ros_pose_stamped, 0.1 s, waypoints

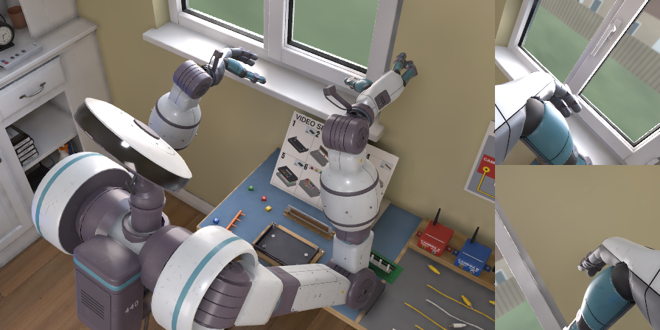R 701 -196 735, 79 55 -26, 61 -69 40, 119, tips 21 -14 152, 30 130 154, 6 130 155. L 717 199 569, 69 -57 -44, -63 -78 0, 88, tips 22 -3 155, 34 -109 155, 9 -113 154. Base. Camera -398 -633 1549, 56 43 -71, 60 -80 -1
right_pose: {position: {x: 0.7010, y: -0.1964, z: 0.7345}, orientation: {x: -0.689, y: -0.391, z: -0.607, w: 0.056}}
right_gripper: {position: 0.1190}
right_thumb: {thumb_x: 0.0213, thumb_y: -0.0136, thumb_z: 0.1519}
right_index: {index_x: 0.0299, index_y: 0.1296, index_z: 0.1536}
right_middle: {middle_x: 0.0058, middle_y: 0.1303, middle_z: 0.1545}
left_pose: {position: {x: 0.7169, y: 0.1988, z: 0.5693}, orientation: {x: 0.801, y: -0.282, z: 0.496, w: 0.178}}
left_gripper: {position: 0.0877}
left_thumb: {thumb_x: 0.0217, thumb_y: -0.0028, thumb_z: 0.1547}
left_index: {index_x: 0.0337, index_y: -0.1092, index_z: 0.1546}
left_middle: {middle_x: 0.0087, middle_y: -0.1127, middle_z: 0.1544}
base: {forward: 0.0000, left: 0.0000, turn_left: 0.000}

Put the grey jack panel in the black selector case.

right_pose: {position: {x: 0.7008, y: -0.1957, z: 0.7360}, orientation: {x: -0.690, y: -0.389, z: -0.608, w: 0.055}}
right_thumb: {thumb_x: 0.0212, thumb_y: -0.0135, thumb_z: 0.1519}
left_pose: {position: {x: 0.7123, y: 0.1535, z: 0.4874}, orientation: {x: 0.836, y: -0.361, z: 0.396, w: 0.119}}
left_gripper: {position: 0.0707}
left_thumb: {thumb_x: 0.0217, thumb_y: -0.0087, thumb_z: 0.1530}
left_index: {index_x: 0.0337, index_y: -0.0948, index_z: 0.1546}
left_middle: {middle_x: 0.0087, middle_y: -0.0983, middle_z: 0.1544}
base: {forward: -0.0003, left: -0.0005, turn_left: 0.000}
